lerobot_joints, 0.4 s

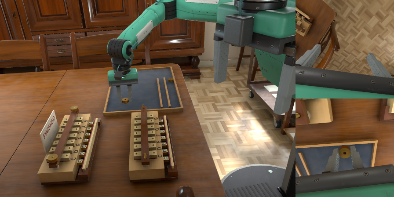R joints 96 35 -107 89 -85 76 -36, 650 -195 75, 1 0 -100, 100 -3 1, 27. L joints 124 67 -93 104 112 -114 61, 484 399 388, 0 0 -100, -33 94 0, 110. Torso joints 541. Base. Camera 685 733 576, -12 -87 -48, -98 17 -6
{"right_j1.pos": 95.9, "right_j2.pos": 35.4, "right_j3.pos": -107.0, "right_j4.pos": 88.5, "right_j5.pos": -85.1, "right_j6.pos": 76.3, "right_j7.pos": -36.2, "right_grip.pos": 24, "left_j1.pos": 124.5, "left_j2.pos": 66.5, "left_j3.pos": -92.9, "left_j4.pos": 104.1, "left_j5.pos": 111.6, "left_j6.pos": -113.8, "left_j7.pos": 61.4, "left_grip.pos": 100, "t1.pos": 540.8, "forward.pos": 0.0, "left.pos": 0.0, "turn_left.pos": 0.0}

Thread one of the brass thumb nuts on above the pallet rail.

{"right_j1.pos": 95.6, "right_j2.pos": 30.5, "right_j3.pos": -105.2, "right_j4.pos": 87.9, "right_j5.pos": -84.9, "right_j6.pos": 77.4, "right_j7.pos": -49.7, "right_grip.pos": 0, "left_j1.pos": 124.5, "left_j2.pos": 66.6, "left_j3.pos": -92.9, "left_j4.pos": 104.1, "left_j5.pos": 111.6, "left_j6.pos": -113.8, "left_j7.pos": 61.4, "left_grip.pos": 100, "t1.pos": 540.8, "forward.pos": 0.1, "left.pos": -0.1, "turn_left.pos": 0.0}
